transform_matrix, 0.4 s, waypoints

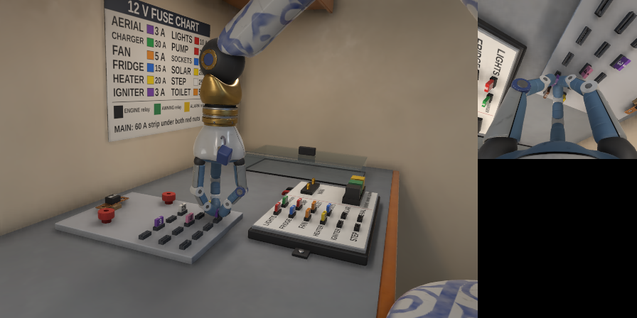R 542 -4 36, 0 0 -100, 95 30 0, 2, tips 0 -11 146, 5 5 145, -7 5 144. Base. Camera 145 435 254, 61 -76 -21, -77 -63 5
matrix: -0.301 0.954 0.004 0.542 0.954 0.301 -0.004 -0.004 -0.005 0.002 -1.000 0.036; gripper: 0.002; thumb: 0.000 -0.011 0.146; index: 0.005 0.005 0.145; middle: -0.007 0.005 0.144
base: 0.000 0.000 0.000

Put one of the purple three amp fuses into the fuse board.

matrix: -0.301 0.954 0.004 0.542 0.954 0.301 -0.005 -0.004 -0.006 0.002 -1.000 0.050; gripper: 0.000; thumb: 0.000 -0.001 0.141; index: -0.003 -0.003 0.139; middle: 0.001 -0.001 0.139
